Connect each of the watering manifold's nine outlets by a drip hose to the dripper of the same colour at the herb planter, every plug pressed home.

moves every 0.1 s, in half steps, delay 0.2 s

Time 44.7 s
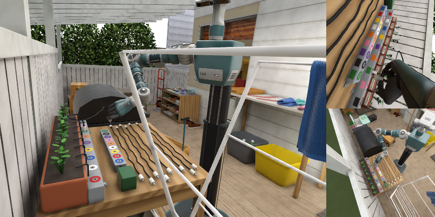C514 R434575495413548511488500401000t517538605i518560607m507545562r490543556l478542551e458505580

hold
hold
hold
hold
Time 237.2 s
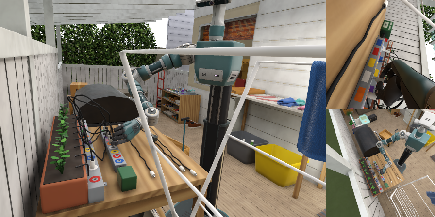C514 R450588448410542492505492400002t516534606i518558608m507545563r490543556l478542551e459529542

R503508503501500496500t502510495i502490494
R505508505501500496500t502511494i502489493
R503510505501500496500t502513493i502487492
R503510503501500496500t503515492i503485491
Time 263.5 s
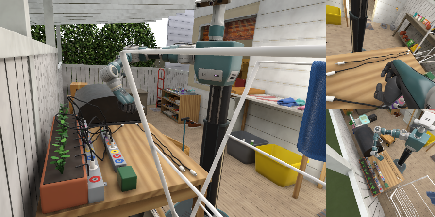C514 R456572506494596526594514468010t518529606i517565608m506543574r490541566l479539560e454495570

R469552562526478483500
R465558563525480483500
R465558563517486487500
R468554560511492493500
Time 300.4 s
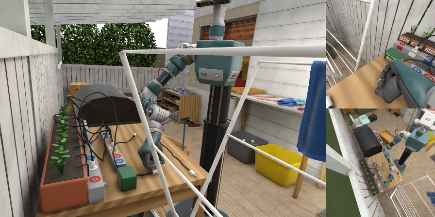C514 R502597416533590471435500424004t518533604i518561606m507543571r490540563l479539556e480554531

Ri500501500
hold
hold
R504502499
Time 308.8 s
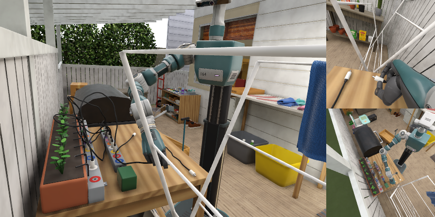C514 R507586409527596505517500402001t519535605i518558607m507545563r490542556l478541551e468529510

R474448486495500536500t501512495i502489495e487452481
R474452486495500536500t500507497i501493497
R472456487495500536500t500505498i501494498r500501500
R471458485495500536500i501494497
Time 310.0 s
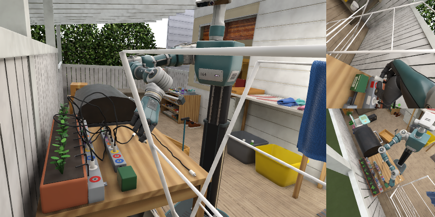C514 R482560398450587494514501401002t519534606i518558608m507545563r490543556l478542551e466510499

R454496473495500536500e513492480
R452502473493500537500e515500479
R447508472493500537500
R444510469493500537500
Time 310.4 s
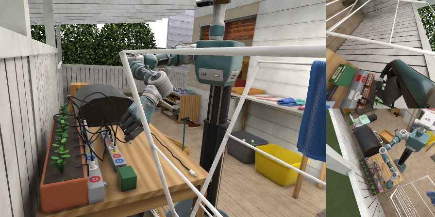C514 R471558392429570492513501401002t519534606i518558608m507545563r490543556l478542551e469508495

R444522469495502535500t500507497i501493496
R450538474495502528500t501509496i502491495
R464546482497500519500t501510495i502490494
R480548493t501511495i502489494
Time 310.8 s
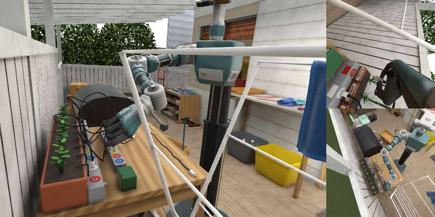C514 R458561386414549490512500401002t519534606i518558608m507545563r490543556l478542551e474512490

R494536500t501513494i503488493
R501518502t500509496i502492495
Rt500506498i500493497
R504498501501500502500t501506497i495493496
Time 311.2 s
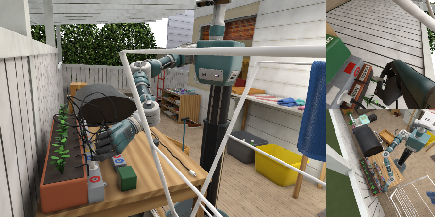C514 R453569384411544489512500401001t519535606i524557608m507545563r490543556l478542551e477517489

Ri498493496
hold
hold
Ri501494497
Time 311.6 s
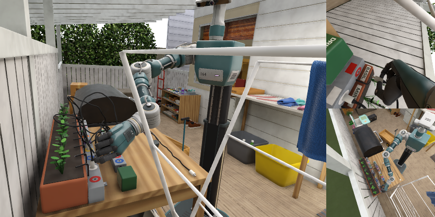C514 R454569384410543489512500401002t519534607i518557608m507545563r490543556l478542551e477517489

hold
hold
R500510500502500499500
R498524499504500501500e515506488
R497540497507500502500e525512483
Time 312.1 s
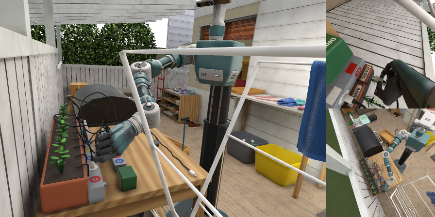C514 R453570384411544490512500401002t519534607i518557608m507545563r490543556l478542551e478517489

R497544497509500504500
R499540498507500504500
R500528500505500503500
R502514501
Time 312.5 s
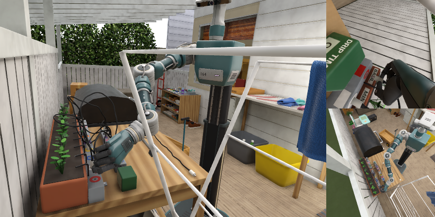C514 R452579383410542492512506401002t519534607i518557608m507545563r490543556l478542551e483521486

hold
hold
hold
R502500501499500502500t500508496i501493496
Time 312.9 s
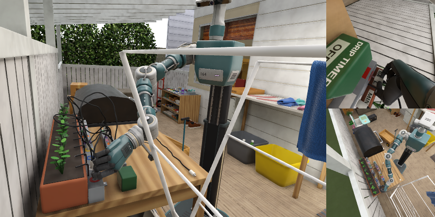C514 R452581383409542493511507401002t519534607i518557608m507545563r490543556l478542551e484522485

R502504499499500504500t500509496i501492496
R504508499
R504508499
R502506501t501509496
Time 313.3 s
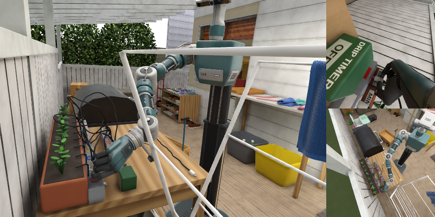C514 R452582383409540492511507401002t519534606i518557608m507545563r490543556l478542551e485523485

R501506504
R502508506t502511495i502490495
R503510505t502512494i502489494
R502510506500500500500t502514492i503487492
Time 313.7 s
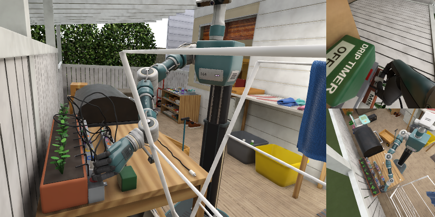C514 R452582383409540492512507401002t518534606i518557608m507545563r490543556l478542551e485523485

R502510506t502516492i503485491
R500510506t503517491i504484490
Rt503518490i504483489
R500508506500502500500
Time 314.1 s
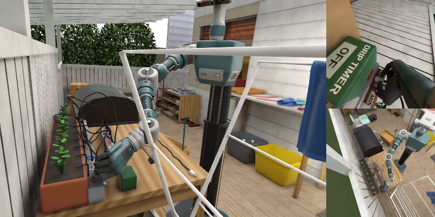C514 R452583383409540492512506401001t518535606i518558608m507545563r490543556l478542551e486524485

hold
R499508504500500500500
hold
R500508506
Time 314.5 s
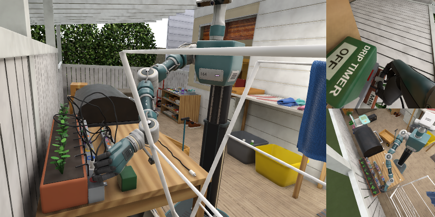C514 R452583383409540492511506401001t518535606i518558608m507545563r490543556l478542551e486524485

hold
R500510506500502500500t504520488i505480486
R500514506491502498500t505527481i506474479
R498518507481504499500t506528480i507474478
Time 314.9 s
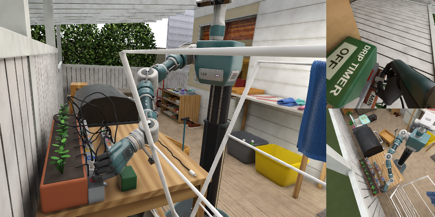C514 R452583383409540492511505401001t518535606i518558608m507545563r490543556l478542551e486524485

R498522509477506498500t506529479i507473477
R501524510479506497500
R504528507482504496500t505528479i507473478
R505528503487502497500
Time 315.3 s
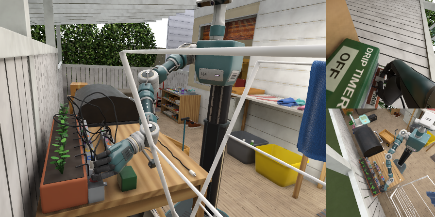C514 R452584384409540489508490401000t517536605i518558608m507545563r490543556l478542551e486527487

R504528499489502499500
R502528499491502498500
R501530502491502498500
R499526504489502499500
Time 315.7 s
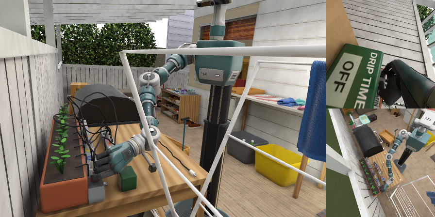C514 R452585384409540486506481402000t512537605i518559608m507545563r490543556l478542551e488530487

R500524506489502499500
R502526506489502499500
R503526505
hold
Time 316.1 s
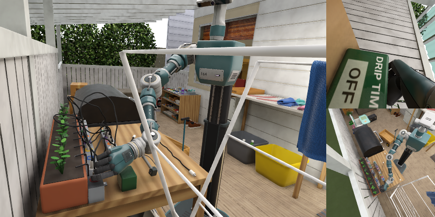C514 R452586384409539484505472404000t511538604i518559607m507545563r490543556l478542551e490532487

hold
R502508501512498499500t506514492i503483491
R502496499521496501500t501500500i500499500
R502494499526496504500t500499500i500501500e486476495
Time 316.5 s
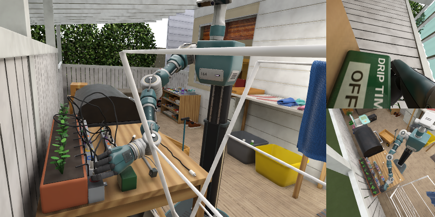C514 R452586384410540484505473404000t511538605i519559608m507545563r490543556l478542551e489532487

R502496499528494505500t499499499i499502500
R509494502528494505500t499499500i499502500
R517488502524496504500t499498500i499502500
R538480502515498502500t502494501i499505500m500499504r500498503l500500502
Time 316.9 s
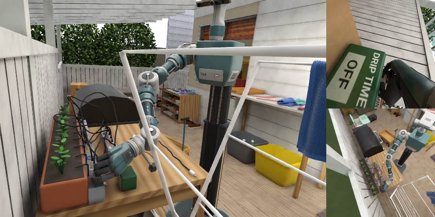C514 R452586384409540489509492401003t511535605i518561608m507545563r490543556l478542551e486527486

R552468503506498500500t505493501i499503500m500499506r500499503l500499503
R556442502507496494500t506496501i500502500r500498507l501498506
R550418503512492489500m500500506r500500504e462446506
R544410517518486483500m500500506r500499502l500500503e447432518
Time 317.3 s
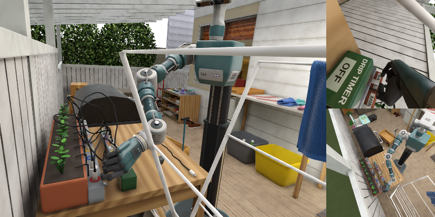C514 R461579384410542490511500401010t515529606i517565608m507544568r490542560l478540554e483523487

R538418534521482478500t501500500r500500502l500500502e441430528
R531442554523482475500t501500500l500500502
R527466570525482477500
R522484577525482477500r500500502
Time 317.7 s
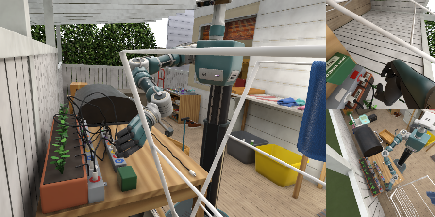C514 R470564390418556486524512404010t517529606i518565608m507544574r490541563l478540558e471509493

R520494575524482475500l500500501
R517502574523482475500
R515504573523482475500r500499501
R514506571525482477500e471472549
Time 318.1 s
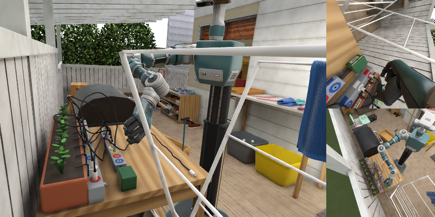C514 R474562406430571487540522411010t517529606i518565608m507544574r490541565l478540559e461504505

R516506568525482477500
R515506566524482475500
R513508567524482475500
R513506565524482475500
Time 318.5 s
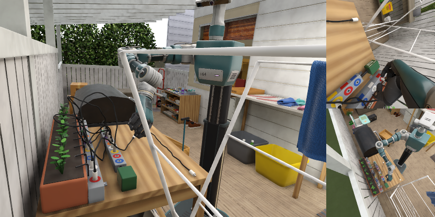C514 R477564421445583492555529422010t517529606i518565608m507544574r490540566l478540559e456499515

R515506564523482477500
R515506564523482477500
R515508566525482477500
R513506567524482475500
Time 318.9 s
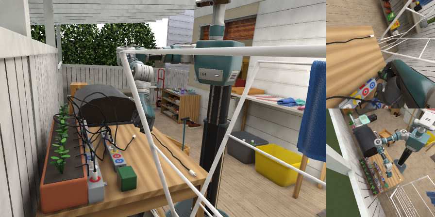C514 R480566435460592500570531436010t517529606i518565608m507544574r490540566l478540559e453498523

R513506567524482475500
R515506566525482477500e496506524
R516508568523482477500e497504519
R516508568523482477500
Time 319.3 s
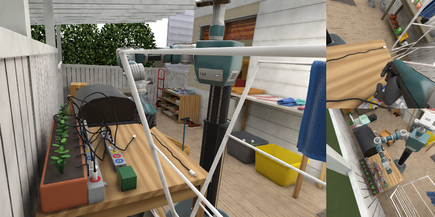C514 R484568450475596512583527452010t517529606i518565608m507544574r490540566l478540559e452499529

R514508571525482477500
R513510573525482477500
R510516576523482477500
R506522577523482477500
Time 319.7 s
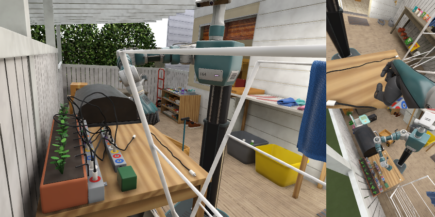C514 R487570465489596526593519468010t517529606i518565608m507544574r490540566l478540559e451502534

R500530581525480477500
R487542578525480477500
R474554573524482479500e504524509
R459564565517488485500e505524503
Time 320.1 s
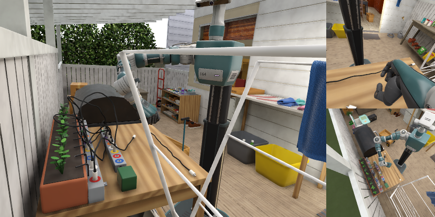C514 R486576482500591541598507484010t517529606i518565608m507544574r490540566l478540559e452507539

R447568549512492491500
R436558525
R433544503502498499500
R441526489
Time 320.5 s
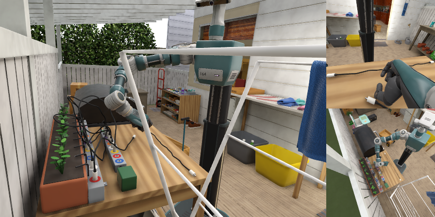C514 R475589493505587550600500490010t517529606i518565608m507544574r490540566l478540559e453512539

R456514483
R478506487
hold
hold
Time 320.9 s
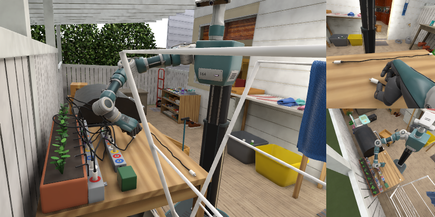C514 R465593490505586550600500491010t517529606i518565608m507544574r490540566l478540559e454515534

R502498501
hold
R502500501
R506508507
R512518515
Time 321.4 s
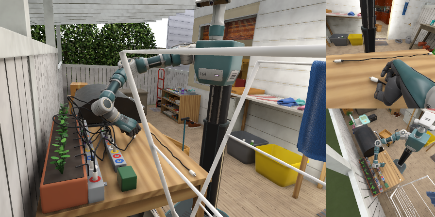C514 R465593490505587550600500491010t517529606i518565608m507544574r490540566l478540559e454515534

R516532523502500499500
R515540525
R511538518e505514495
R506528507
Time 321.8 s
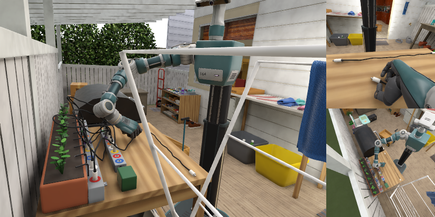C514 R467599494505586551600500491010t517529606i518565608m507544574r490540566l478540559e455518536

R502514501
R502506501
Rm500500501
Rt499500501
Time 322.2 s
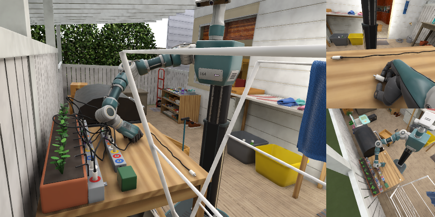C514 R467603495505586551600500491010t518529606i518565608m507544574r490540566l478540559e455519535

Rt499501501i499498500
Rt499504501i500495500
hold
Rt499504500i500498500
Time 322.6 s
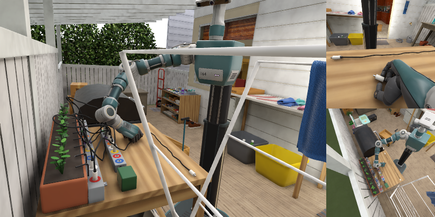C514 R467603495505586550600500491009t518530606i518564607m507543574r490540566l478540559e455519535

Ri500502500
Rt499502500
R505504503t499502501
Rt499503501
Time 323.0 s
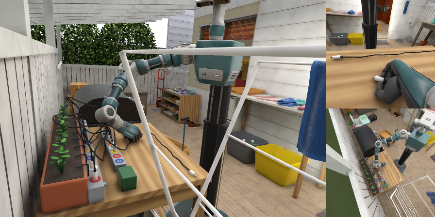C514 R467603495505586550600500491004t519534606i518562607m507543574r490540566l478540559e455519535

hold
Rt499503500
Rt499501498i500497499
Rt499506496i501492497m500500497r500500497l501500498
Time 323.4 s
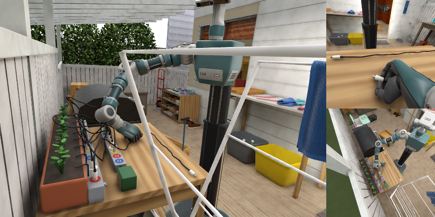C514 R467603495505586550600500491003t519535606i518563607m507544574r490540566l478540559e455518535

Rt500511494i502488495
Rt500512494i502489495m500500497r500500497l501500497
Rm500500497r500500497
Rm500500497r500500497l500500498
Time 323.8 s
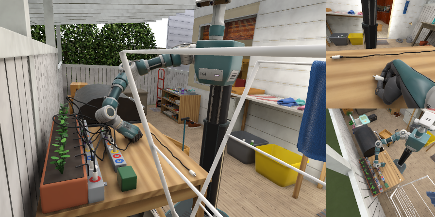C514 R467603495505586550600500491000t518537604i518560606m507544571r490540563l479540557e455519535

Rt501511495m500500497r500500497l500500498
Ri502489495m500500497r500500497l500500498
R505482503
R512456505m500500497r500501497l500501498
R537444513501500502500t500508496i501492496m500500497l500501498
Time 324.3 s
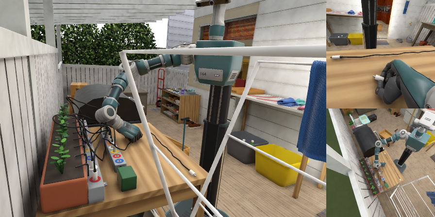C514 R467603495505586550600500491000t518537605i518560606m507544567r491540559l479540554e455518536

R567448520499502504500t500504498i501496498l500501498
R574452505490510511500t500503498m500501498r499501499l500501498
R559454480482516517500t500504498
R540456465479520522500t501506497i501494497r499502499e492464531
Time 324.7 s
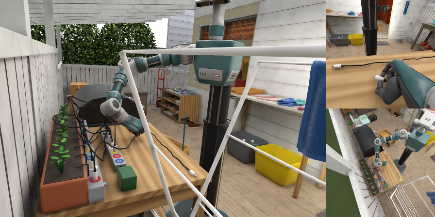C514 R476593498503587550599502490000t518537605i518561607m507544564r491541557l478541552e453512545

R531460459479520522500t500504498i500496498
R524462458479520522500t500505498i500495499
R523466461479520522500
R519468462477520523500i501495498
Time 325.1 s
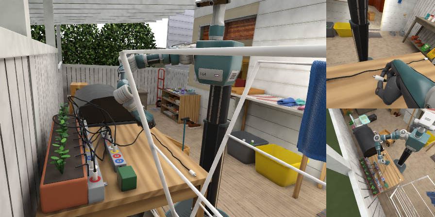C514 R484584490495593536596515475001t518536605i518561606m507545563r490543556l478542551e451506550

R517470462477520523500
R515470463477520523500
R515472463479520522500
R513472462479520522500
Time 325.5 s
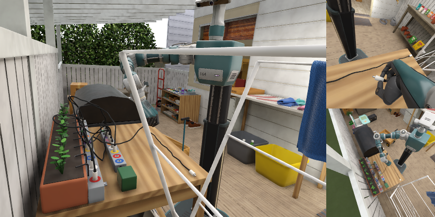C514 R487578482483596522587525458001t518536605i518560607m507545563r490543556l478542551e451502553

R511474462477520525500
R509476463477520525500
R506478461477520523500e498490486
R501480458479520522500e497496482
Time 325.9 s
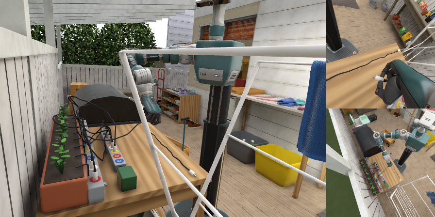C514 R488572473469595510575530442001t518536605i518560607m507545563r490543556l478542551e451501552

R500482459479520522500e500504477
R498484459477520525500
R494486460477520525500
R491490459477520523500t501506498i501494498
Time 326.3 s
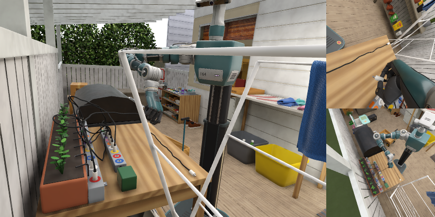C514 R488568464455590501561531427001t518536605i518560607m507545563r490543556l478542551e450501547

R487492458477520525500i501495498
R485494458477520525500i501494497
R481496458477520525500t501507496i501493496
R479498458479520524500t501506497i501494497
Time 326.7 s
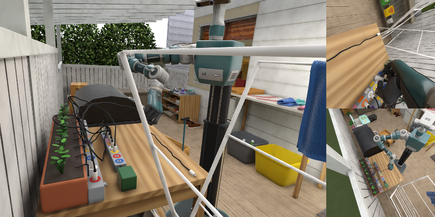C514 R484566455441580495544527414001t518537606i518561607m507545563r490543556l478542551e451506539

R477500459479520524500t501507496i501493496
R474504457477520525500i501493497e511524462
R472506456477520525500t501506497i501494497
R469506452477520525500t501507497i501493497
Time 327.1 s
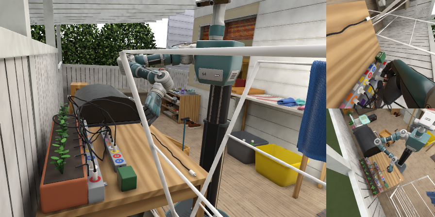C514 R478565446427568493526518405001t518537606i518560607m507545563r490543556l478542551e454511531

R466510451477518523500t501505498i501494498
R465520451480516520500
R464528456484514517500t500507496i501493496
R472538470490508511500t501509495i502491495e515520478
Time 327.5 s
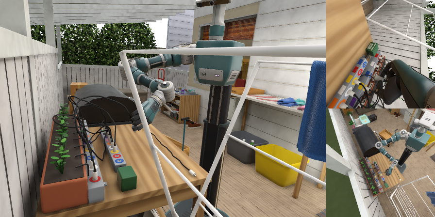C514 R471566435416554494510505401001t519537606i518560607m507545563r490543556l478542551e458518523

R484542488t501510495i502490495
R494528500499500502500
Rt500505498i501495498
R502500501
